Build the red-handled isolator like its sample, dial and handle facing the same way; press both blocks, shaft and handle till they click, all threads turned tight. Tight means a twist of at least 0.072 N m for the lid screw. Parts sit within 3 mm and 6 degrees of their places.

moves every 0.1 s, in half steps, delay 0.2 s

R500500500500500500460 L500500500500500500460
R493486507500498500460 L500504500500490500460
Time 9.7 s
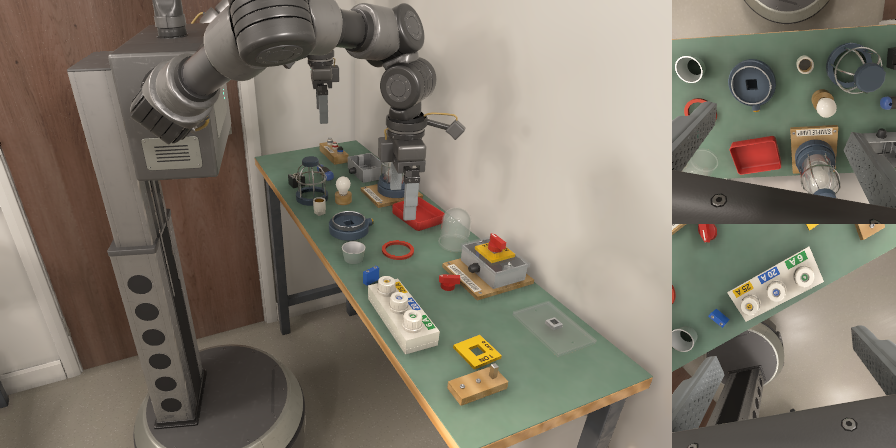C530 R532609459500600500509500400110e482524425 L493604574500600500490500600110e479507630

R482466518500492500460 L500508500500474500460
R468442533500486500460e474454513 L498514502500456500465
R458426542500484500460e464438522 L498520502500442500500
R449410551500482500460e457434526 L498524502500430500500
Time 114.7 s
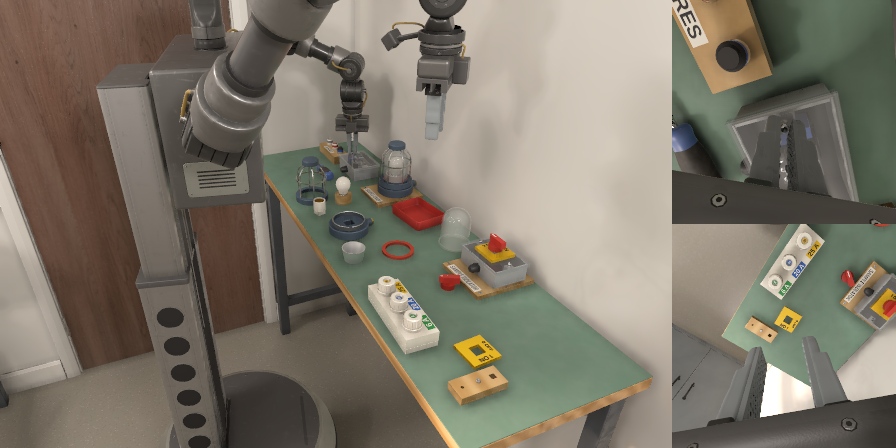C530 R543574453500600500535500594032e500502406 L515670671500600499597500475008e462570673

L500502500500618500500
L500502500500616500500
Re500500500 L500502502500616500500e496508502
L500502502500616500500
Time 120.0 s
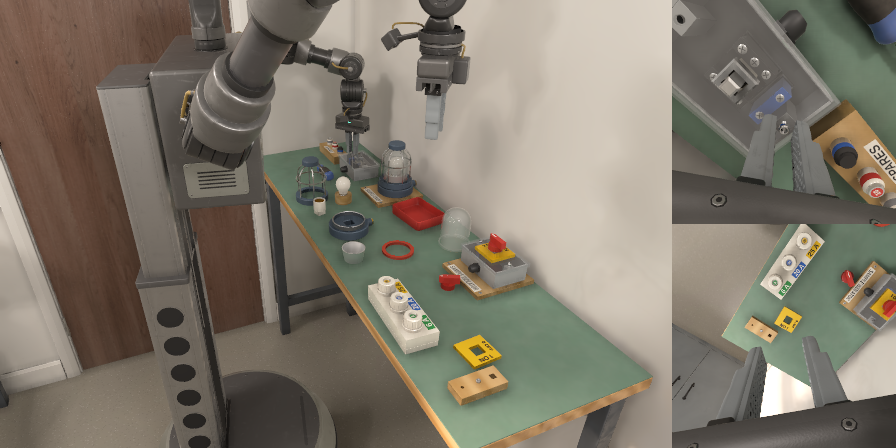C530 R543574453500600500535500594032e499502406 L515670671500600500416500554015e459579673

hold
hold
L500500500500508500500
L500502500500520500500
L500504500500548500500
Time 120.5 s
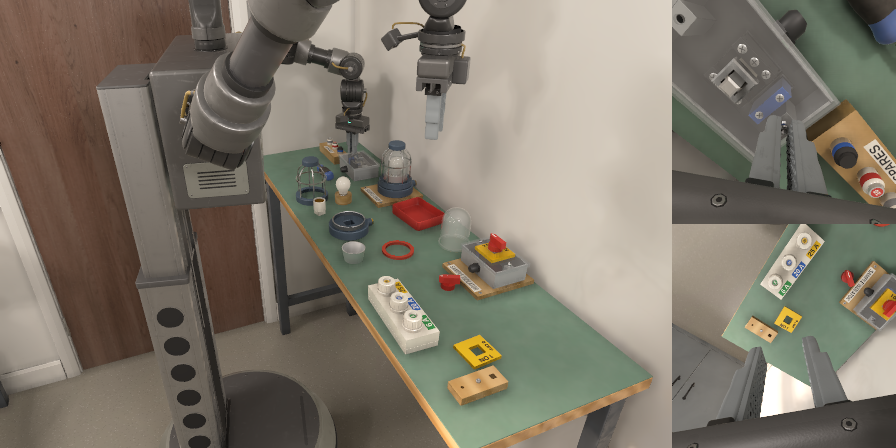C530 R543574453500600500535500594032e499502406 L515670671500600500416500554007e459579673

L500504500500584500500
L500504500500610500500
L500504500500618500500e502492500
L500504500500620500500
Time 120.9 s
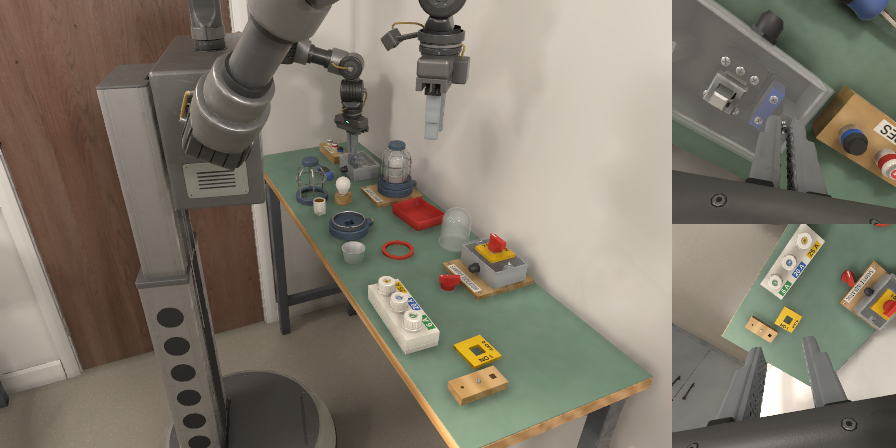C530 R542574453500600500535500594032e499502406 L515670671500600500439500579007e459578673

L500504500500620500500
L500504500500620500500
L500502500500620500500
L500502500500620500500e504490498
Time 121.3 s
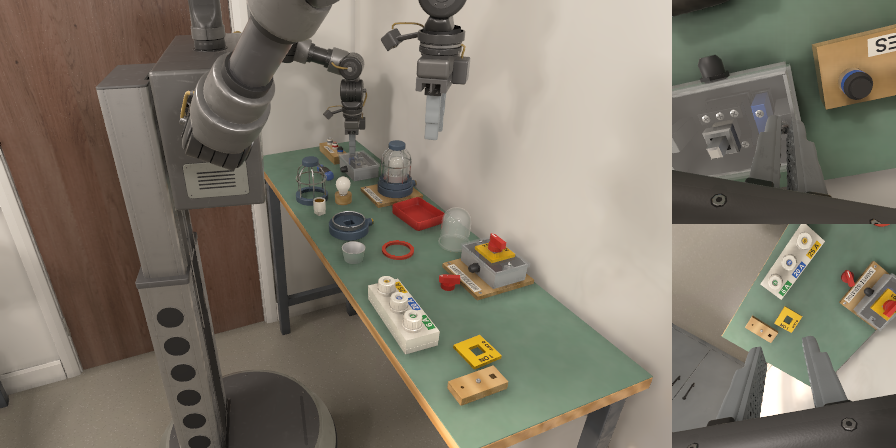C530 R542574453500600500535500594032e499502406 L515670671500600500517500599007e459577673

L500502500500618500500
L500502500500620500500
L500502500500618500500
L500502500500620500500
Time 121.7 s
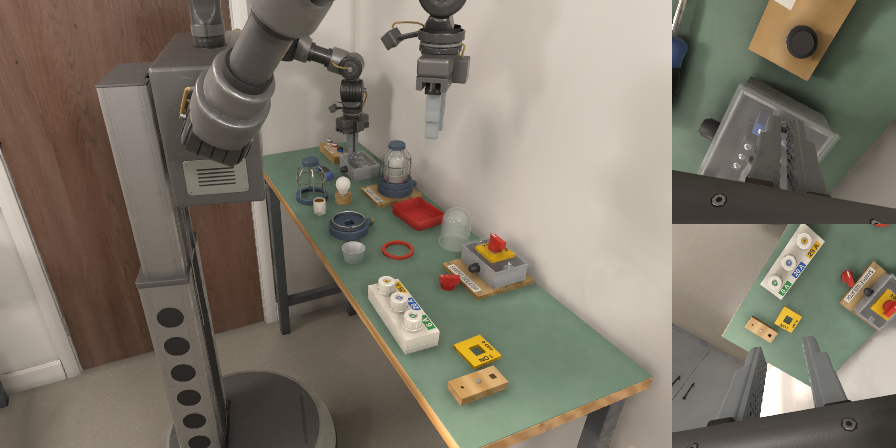C530 R543573453500600500535500594032e500501406 L515670671500600500585500552007e460576673

L500502500500618498500e504490502
L500502500500618498500
L500502500500620500500
L500502500500618500500
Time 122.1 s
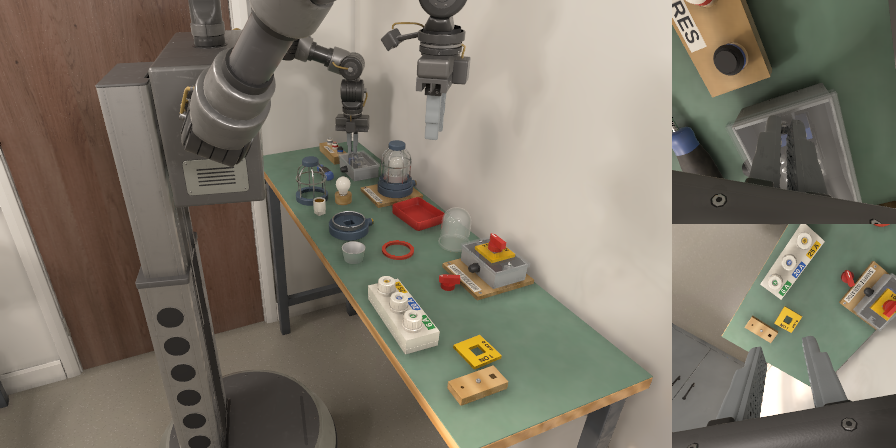C530 R542574453500600500535500594032e500502406 L515670671500600500596500471007e460574673

L500502500500620500500
L500502500500618498500
L500502500500618498500e504488502
L500502500500618500500
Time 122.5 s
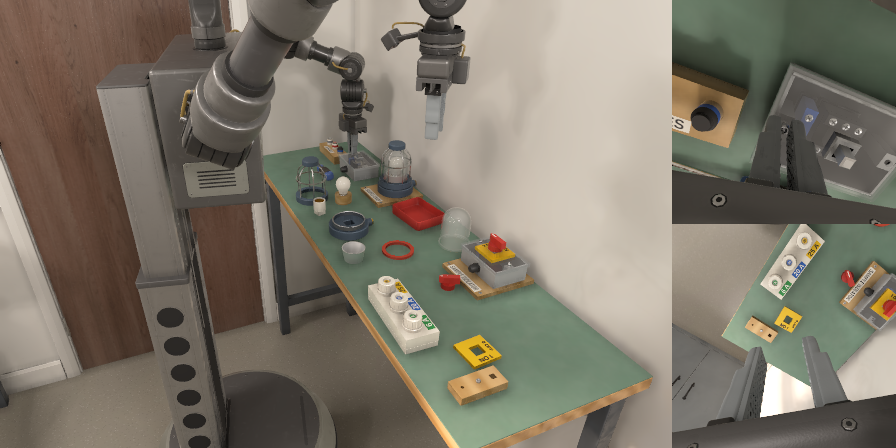C530 R542574453500600500535500594032e500502406 L515670671500600500542500409007e461573673

L500502500500620500500
L500502500500620500500
L500502500500618500500
L500502500500618500500
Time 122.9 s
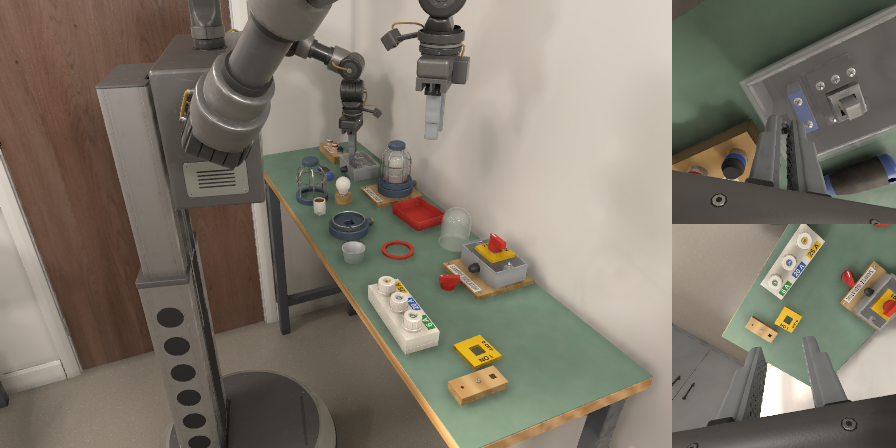C530 R542574453500600500535500594032e500502406 L515670671500600500460500408007e461571673

L500500500500618498500e502484498
L500498500500596498500
L500498500500550500500
hold
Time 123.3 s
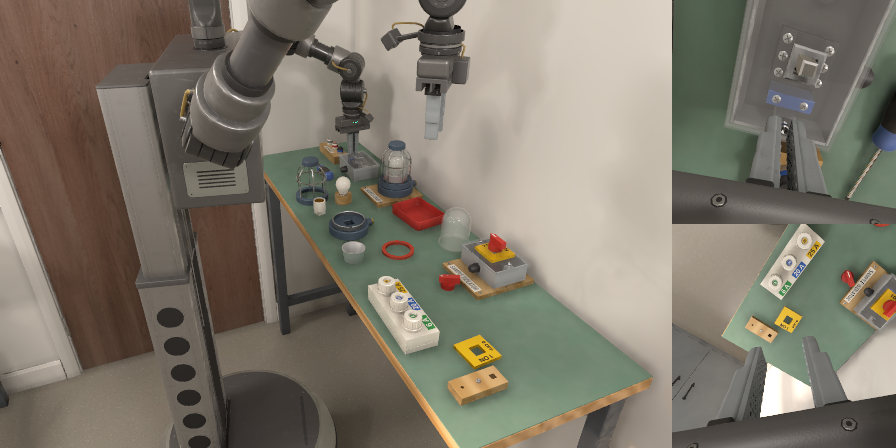C530 R542574453500600500535500594032e500502406 L515670671500600500405500468007e462570673

hold
hold
hold
hold
hold
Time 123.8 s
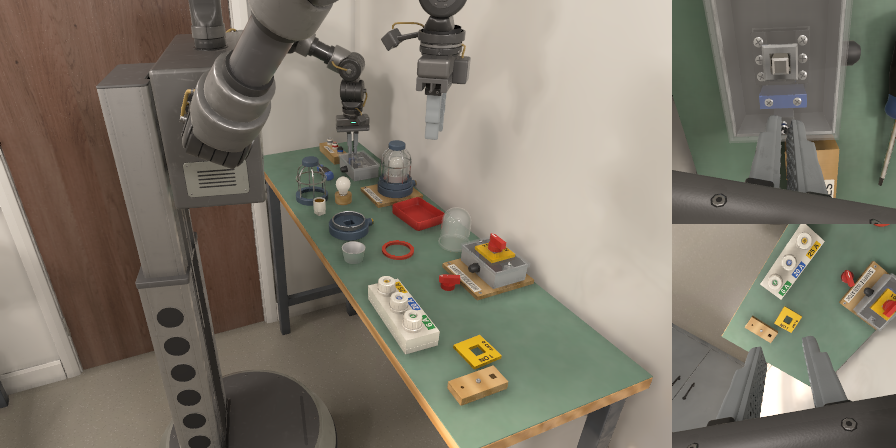C530 R543574453500600500535500594032e500502406 L515670671500600500401500490007e462569673

L498496500
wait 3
L500498500500500500510
L500498500500500500507
hold
hold
L500500500500474500500
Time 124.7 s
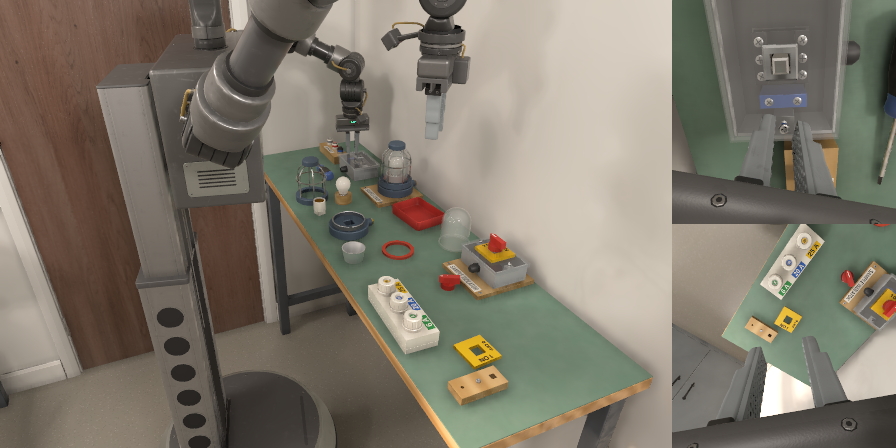C530 R543574453500600500535500594032e500502406 L515670671500600500401500490014e462569673

L500500500500430500500
L500500500500394500500
L500500500500382500500
L500500500500380500500
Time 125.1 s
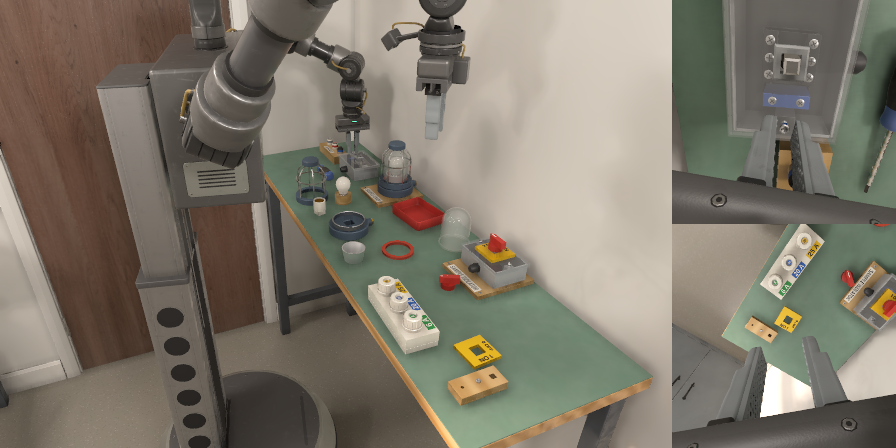C530 R543574453500600500535500594032e500502406 L515669671500600500405500468014e462569673

L500500500500380500500
L500500500500378500500
L500500500500378500500e500504502
L500500500500378500500
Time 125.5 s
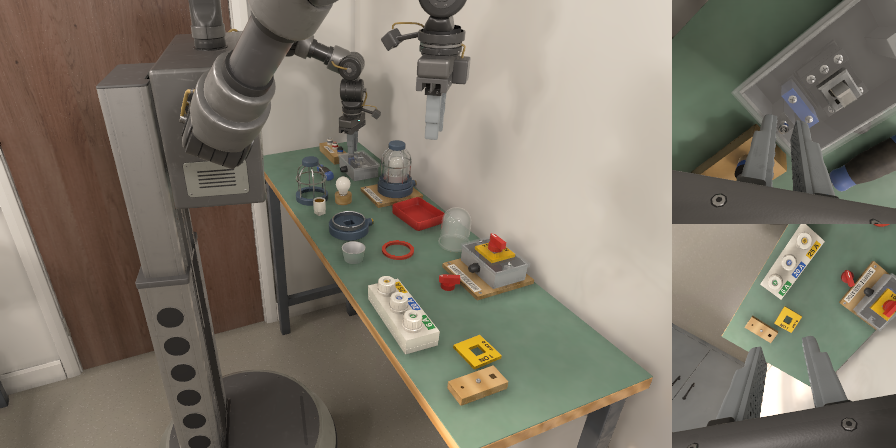C530 R543574453500600500535500594032e500502406 L515669671500600500461500408014e461572673

L500500498500378500500
L500500500500380500500
L500500500500380500500
L498500500500380500500e502502502
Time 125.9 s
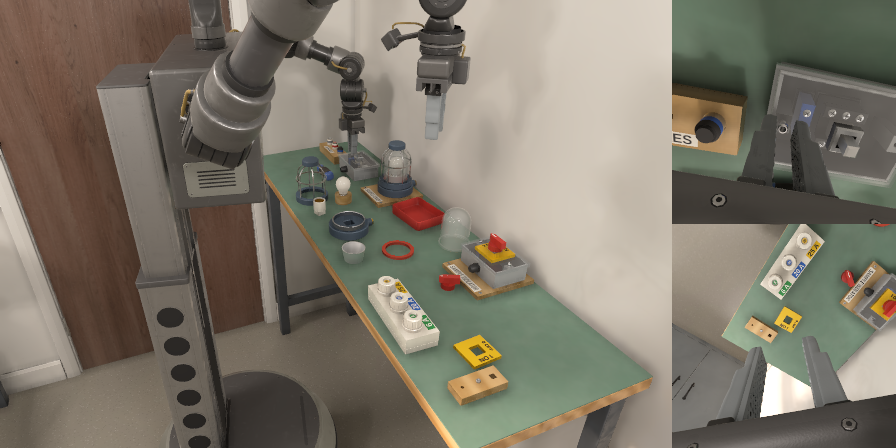C530 R543574453500600500535500594032e500502406 L515670671500600500545500410014e460573673

L500500500500380500500
L500500500498378500500
L498500500498380500500
L498500500500380500500
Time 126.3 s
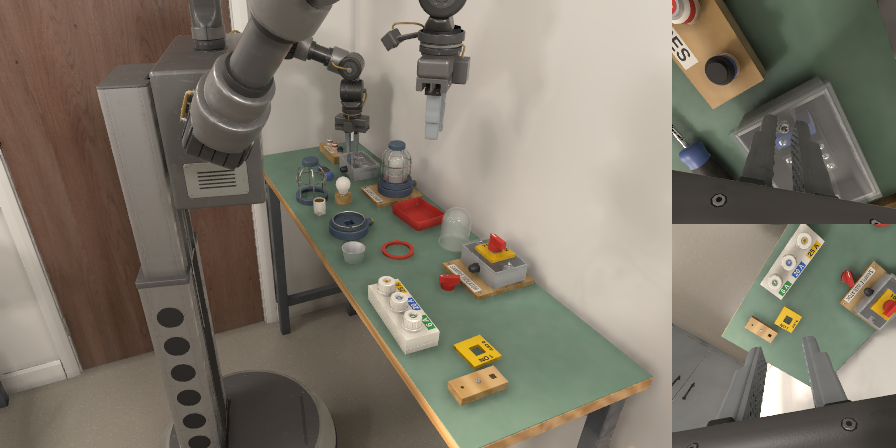C530 R543574453500600500535500594032e499502406 L515670671500600500597500475014e460574673

L500500498500380500500
L502500498500378500500e504502500
L500500500500378500500
L500500500498380500500
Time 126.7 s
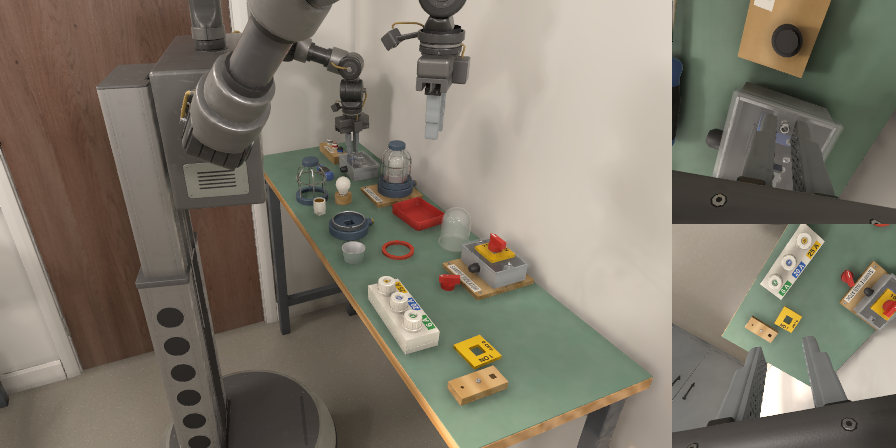C530 R542574453500600500535500594032e499502406 L515670671501600500583499556014e459576673

L498500500498378500500
L500500500500380500500
L500500500500378502500e504504498
L502500500498378500500
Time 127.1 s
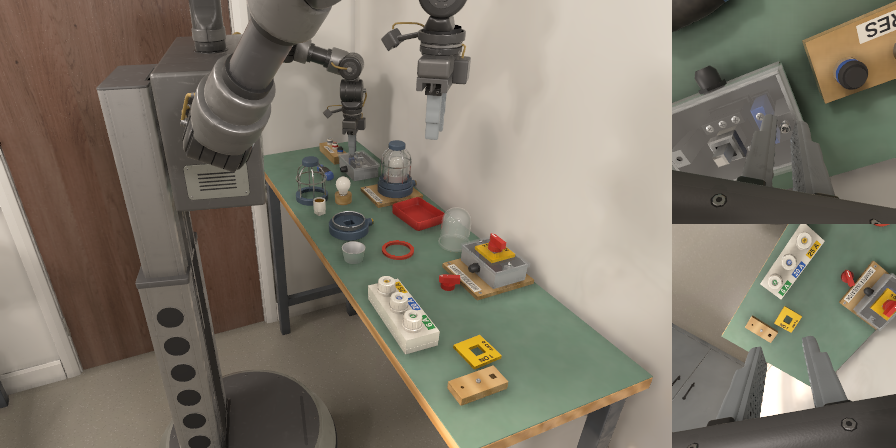C530 R543574453500600500535500594032e499502407 L515670671501600500512500599014e459577673

L500500498498380500500
L498500500500404500500
L500498500500450500500
L500500500500486500500
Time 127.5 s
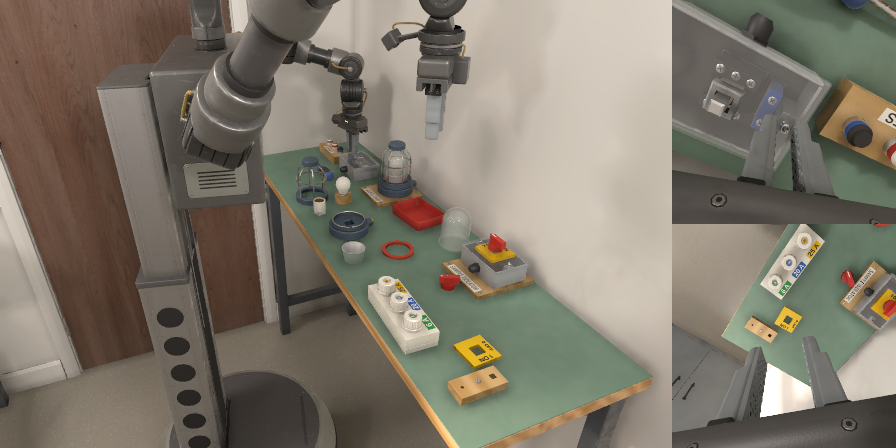C530 R543574453500600500535500594032e499502406 L515670671500600500433500574014e459578673

hold
hold
hold
hold
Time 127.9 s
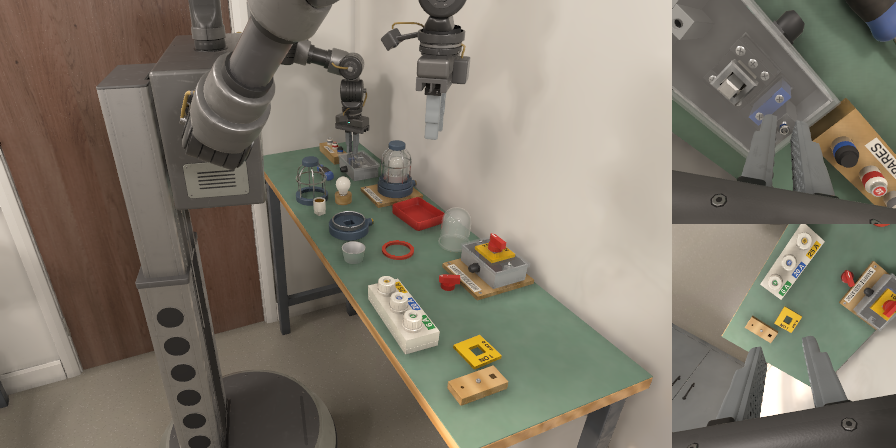C530 R543574453500600500535500594032e499502406 L515670671500600500418500557014e459579673

L500500500500500500486
hold
hold
hold
L500500500500508500500
